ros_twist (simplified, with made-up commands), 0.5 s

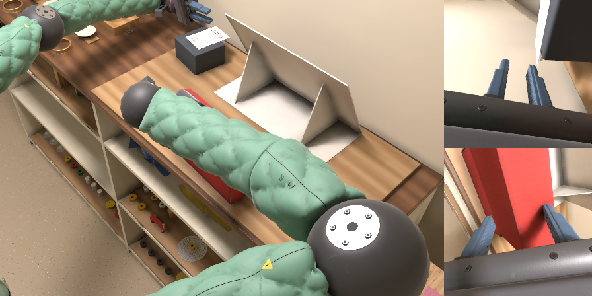R 643 140 211, 62 23 -75, 75 12 65, 71. L 949 668 116, 35 -94 6, 21 1 -98, 26. Base. Camera 305 -531 939, 35 59 -72, 87 -50 1

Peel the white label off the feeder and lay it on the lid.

right_twist: {linear: {x: 0.062, y: 0.009, z: -0.007}, angular: {x: -0.12, y: 0.78, z: 0.00}}
right_gripper: {position: 0.071}
left_twist: {linear: {x: -0.002, y: 0.001, z: -0.047}, angular: {x: 0.00, y: 0.00, z: 0.01}}
left_gripper: {position: 0.026}
cmd_vel: {linear: {x: 0.000, y: 0.000}, angular: {z: 0.000}}
